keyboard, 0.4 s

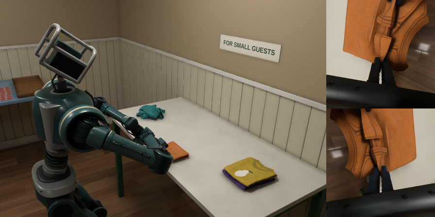R 6 836 1324, 40 83 39, 72 -55 42, 6. L -61 838 1434, 54 82 17, -72 56 -41, 7. Base. Camera 874, 0 38 92, 100 0 0

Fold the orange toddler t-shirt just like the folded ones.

R> w1 x3 L> d1 w1 x1
